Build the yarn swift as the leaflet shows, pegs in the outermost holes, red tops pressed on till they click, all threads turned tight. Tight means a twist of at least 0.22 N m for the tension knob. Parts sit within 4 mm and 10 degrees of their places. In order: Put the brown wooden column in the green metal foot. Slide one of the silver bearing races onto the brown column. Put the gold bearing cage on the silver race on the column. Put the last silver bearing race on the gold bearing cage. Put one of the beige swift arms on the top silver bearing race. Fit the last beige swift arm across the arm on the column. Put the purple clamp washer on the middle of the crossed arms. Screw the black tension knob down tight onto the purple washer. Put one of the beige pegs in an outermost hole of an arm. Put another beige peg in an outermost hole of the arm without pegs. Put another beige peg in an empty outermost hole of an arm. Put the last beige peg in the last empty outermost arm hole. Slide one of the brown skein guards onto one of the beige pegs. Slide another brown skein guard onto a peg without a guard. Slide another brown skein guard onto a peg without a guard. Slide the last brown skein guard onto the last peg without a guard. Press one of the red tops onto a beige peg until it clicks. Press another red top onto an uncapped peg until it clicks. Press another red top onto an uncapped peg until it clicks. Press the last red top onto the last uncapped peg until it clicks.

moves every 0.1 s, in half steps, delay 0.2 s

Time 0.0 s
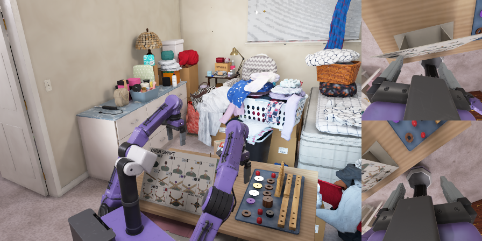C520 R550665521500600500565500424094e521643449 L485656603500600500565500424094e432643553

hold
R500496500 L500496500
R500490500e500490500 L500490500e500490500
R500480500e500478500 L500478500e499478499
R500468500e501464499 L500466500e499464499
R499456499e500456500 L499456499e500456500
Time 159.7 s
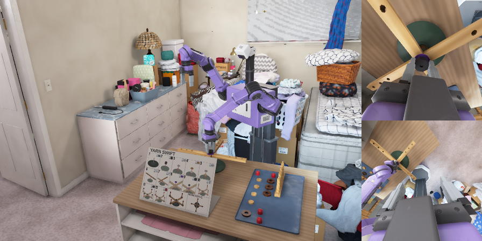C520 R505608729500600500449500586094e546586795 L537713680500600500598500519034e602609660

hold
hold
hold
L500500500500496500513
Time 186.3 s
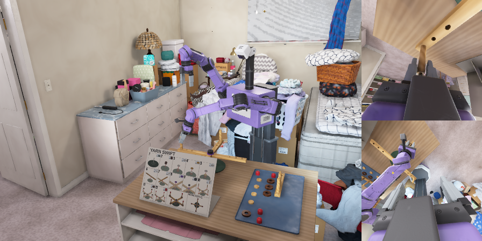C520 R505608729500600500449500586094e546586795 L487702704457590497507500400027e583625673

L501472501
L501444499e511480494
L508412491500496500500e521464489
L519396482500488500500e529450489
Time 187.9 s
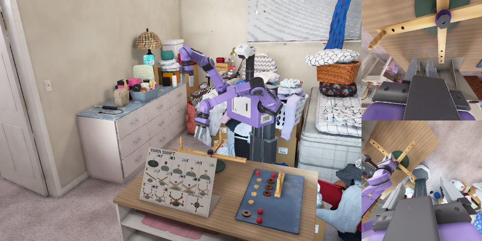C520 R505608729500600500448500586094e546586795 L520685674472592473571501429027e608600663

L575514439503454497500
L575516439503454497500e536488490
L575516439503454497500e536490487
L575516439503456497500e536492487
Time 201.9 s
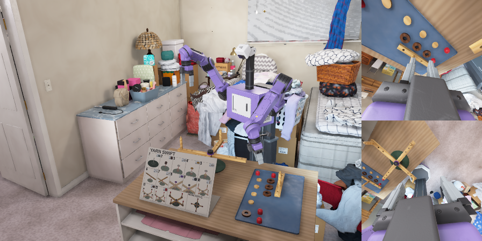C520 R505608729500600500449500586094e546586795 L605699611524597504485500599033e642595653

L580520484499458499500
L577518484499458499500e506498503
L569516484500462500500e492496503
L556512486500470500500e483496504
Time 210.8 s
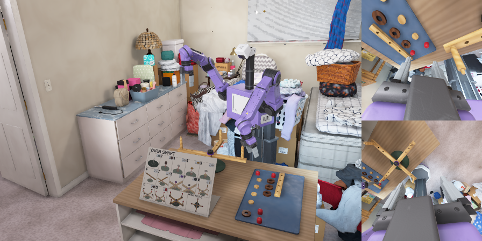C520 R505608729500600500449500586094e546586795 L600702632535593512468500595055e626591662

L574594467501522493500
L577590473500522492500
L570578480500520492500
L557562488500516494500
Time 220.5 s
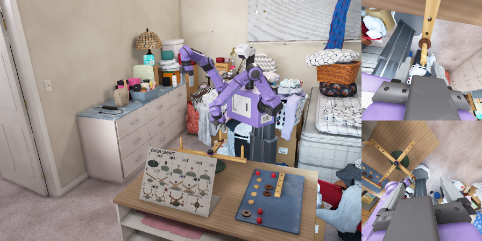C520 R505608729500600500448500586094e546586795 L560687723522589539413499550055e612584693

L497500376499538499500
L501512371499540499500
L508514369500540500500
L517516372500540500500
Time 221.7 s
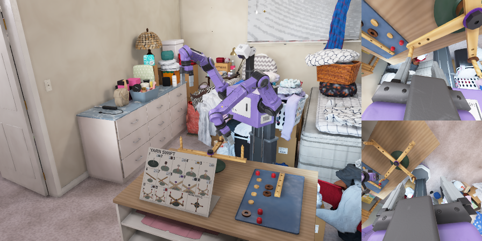C520 R505608729500600500448500586094e546586795 L571689652543589512474500597055e614593667

L567556406499538499500
L567570415499534499500
L567576421499534499500
L569580425500532500500e532534450
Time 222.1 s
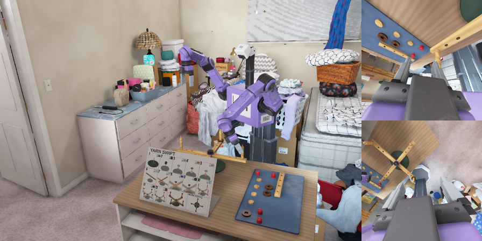C520 R505608729500600500448500586094e546586795 L581696636545589502496500600055e620597658

L573578429499532501500e536536452
L576578431499532501500e538536456
L579578434497532500500e538536462
L581576438499532499500
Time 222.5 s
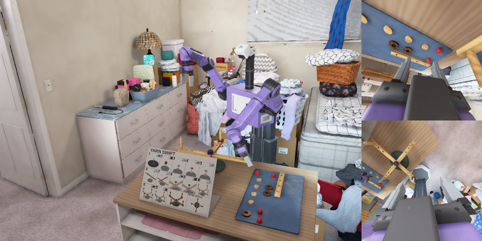C520 R505608729500600500448500586094e546586795 L596712621544589492519500598055e626604649

L581574441500530500500
L574566449500526500500
L563554460500522500500
L540532477
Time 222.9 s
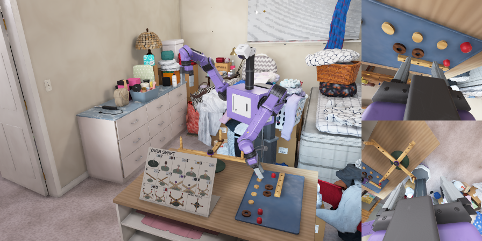C520 R505608729500600500449500586094e546586795 L608724611542589485535500594055e633611642

L517514491
hold
L500500500
hold
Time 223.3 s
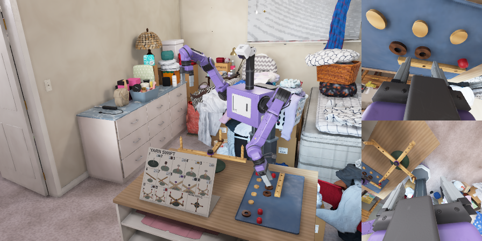C520 R505608729500600500449500586094e546586795 L615730606541589482542500591055e635613641

hold
hold
L500514500500502500500e501510493
L500526500e495518490
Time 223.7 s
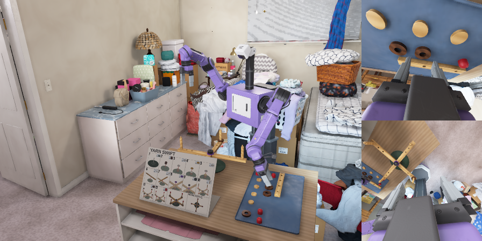C520 R505608729500600500449500586094e546586795 L615730606541589481542500591055e635613641

L500534500e491524489
L500532500
L500522500
L500512500
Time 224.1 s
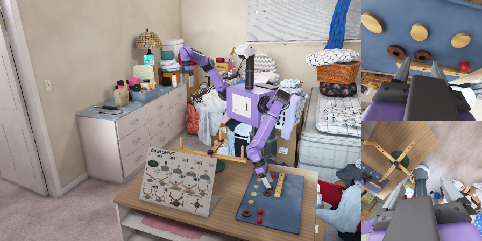C520 R505608729500600500448500586094e546586795 L615735606541589481543500591055e633616639

hold
hold
hold
L500500500500500500477
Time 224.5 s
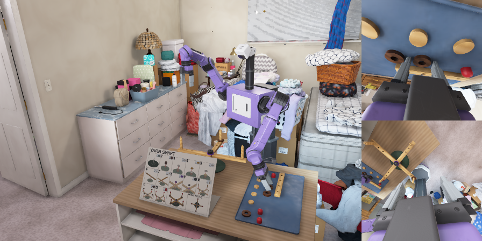C520 R505608729500600500449500586094e546586795 L615737606541589481543500590055e633617639

hold
hold
hold
hold
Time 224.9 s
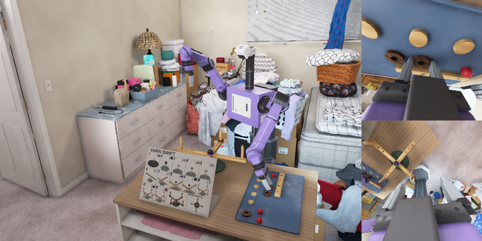C520 R505608729500600500449500586094e546586795 L615737606541589481543500590045e633617639

hold
L492482512500494500500
L481462526500486500500
L466438543500480500500
L457424556500474500500e491452530
L452416562500470500500e490448534
L452414564500468500500e490450537
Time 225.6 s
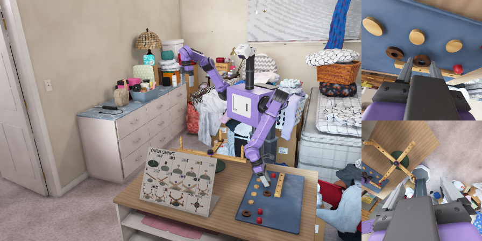C520 R505608729500600500448500586094e546586795 L611729612542589484534500594045e631610643

L450414563501468499500e488450540
L451414566501468499500e486454542
L449412565501468499500e488456543
L449412565501468499500
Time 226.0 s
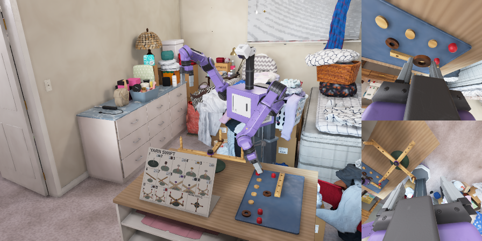C520 R505608729500600500449500586094e546586795 L602713623544589493515501599045e629601650

L448414566503468500500
L446416568501468501500
L444424570500466500500
L441438571500464500500e476478541
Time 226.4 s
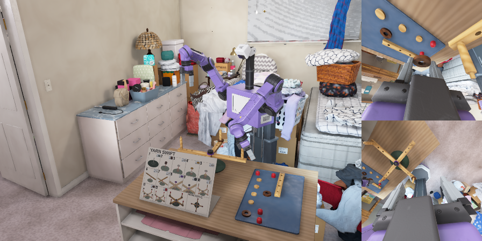C520 R505608729500600500449500586094e546586795 L593697636545589502494500600045e627593659

L444462568501466499500
L453484557503472500500
L470498535503482500500
hold
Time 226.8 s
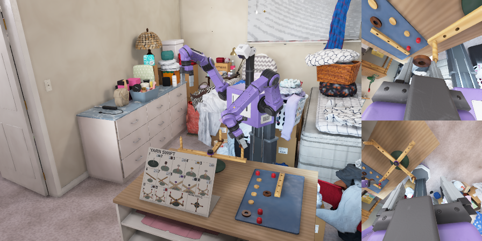C520 R505608729500600500449500586094e546586795 L581687650544589513471501596045e622590666

hold
hold
hold
L513504512
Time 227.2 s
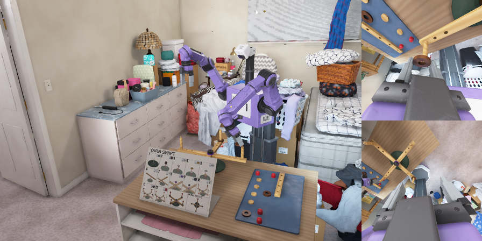C520 R505608729500600500448500586094e546586795 L580687652543589515467500595045e621590667

L527506524
L534508528
L532506524
L521504516
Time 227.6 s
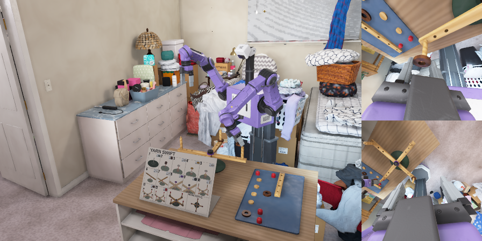C520 R505608729500600500449500586094e546586795 L583688654543589515467500595045e624588668

L510502509500500500500
L502506504
L500512500
L500518500
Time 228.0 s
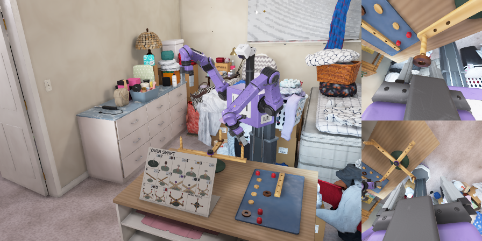C520 R505608729500600500449500586094e546586795 L586688657543589515467500595045e626587668

L500518500
L500518500
L500514500
L500512500
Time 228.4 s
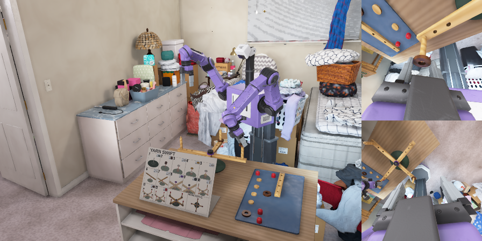C520 R505608729500600500448500586094e546586795 L586692657543589515467500595045e624588667

L500512500
hold
hold
hold
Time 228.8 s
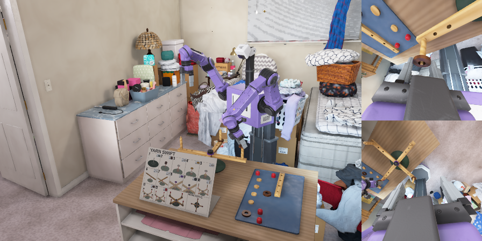C520 R505608729500600500448500586094e546586795 L586694657543589515467500595045e623589667

L500524500
L500550500e478522480
L500568500e469530474
L499568499e471532476
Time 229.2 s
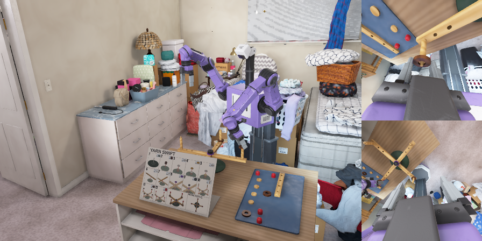C520 R505608729500600500448500586094e546586795 L587697657543589515467500595045e621591665

L500568500
L500564500
L501544501
L500522500
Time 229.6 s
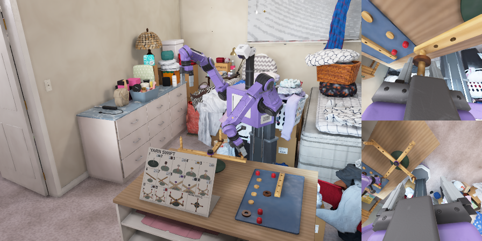C520 R505608729500600500449500586094e546586795 L586710657543589515467500595045e615597661

hold
hold
hold
L500500500500500500510
